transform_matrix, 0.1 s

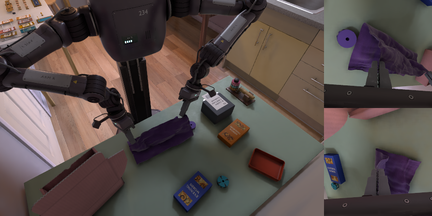R 423 -159 110, 44 15 -88, -84 -27 -47, 2. L 387 95 114, 24 -45 -86, 40 -76 51, 2. Base. Camera 847 -184 805, -59 23 -77, 40 92 -3
right matrix: 0.310 -0.841 0.443 0.423 -0.951 -0.274 0.145 -0.159 -0.001 -0.466 -0.885 0.110; gripper: 0.002
left matrix: 0.883 0.402 0.240 0.387 0.468 -0.758 -0.454 0.095 0.000 0.513 -0.858 0.114; gripper: 0.002
base: 0.000 0.000 0.000

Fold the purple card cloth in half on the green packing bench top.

right matrix: 0.312 -0.841 0.443 0.452 -0.950 -0.275 0.147 -0.155 -0.001 -0.467 -0.884 0.117; gripper: 0.000
left matrix: 0.883 0.403 0.240 0.416 0.469 -0.758 -0.453 0.101 -0.001 0.513 -0.859 0.121; gripper: 0.000
